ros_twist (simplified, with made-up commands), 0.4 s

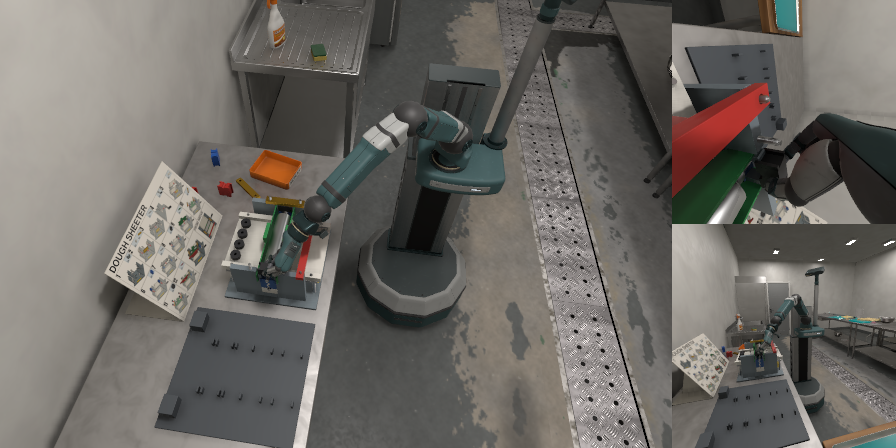R 607 -532 186, 0 -70 -72, 100 0 0, 10, tips 15 29 124, 15 65 125, 7 43 69. Base. Camera 1241 -261 1305, -59 -7 -80, -14 99 2

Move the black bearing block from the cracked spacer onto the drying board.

twist: {linear: {x: 0.049, y: 0.050, z: 0.037}, angular: {x: 0.00, y: 0.00, z: 0.08}}
gripper: {position: 0.000}
thumb: {thumb_x: 0.000, thumb_y: 0.000, thumb_z: 0.000}
index: {index_x: 0.000, index_y: 0.000, index_z: 0.000}
middle: {middle_x: 0.000, middle_y: 0.000, middle_z: -0.008}
cmd_vel: {linear: {x: 0.000, y: 0.000}, angular: {z: 0.000}}
